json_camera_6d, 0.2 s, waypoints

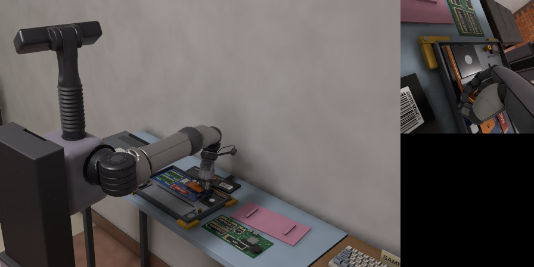R 32 208 1841, 4 81 58, -32 56 -76, 0, tips 14 32 89, 16 44 91, 6 38 53, -8 36 46. Base. Camera 991, 3 -90 -43
{"arm": {"position": [0.032, 0.208, 1.841], "rotation": [0.945, 0.161, -0.283, -0.324, 0.559, -0.763], "gripper": 0.000, "thumb": [0.014, 0.032, 0.089], "index": [0.016, 0.044, 0.091], "middle": [0.006, 0.038, 0.053], "ring": [-0.008, 0.036, 0.046]}, "base": [0.000, 0.000, 0.000]}

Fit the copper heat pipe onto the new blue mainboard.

{"arm": {"position": [0.032, 0.212, 1.843], "rotation": [0.945, 0.160, -0.284, -0.324, 0.560, -0.763], "gripper": 0.000, "thumb": [0.016, 0.045, 0.082], "index": [0.019, 0.031, 0.081], "middle": [0.006, 0.038, 0.053], "ring": [-0.008, 0.036, 0.046]}, "base": [0.000, 0.000, 0.000]}
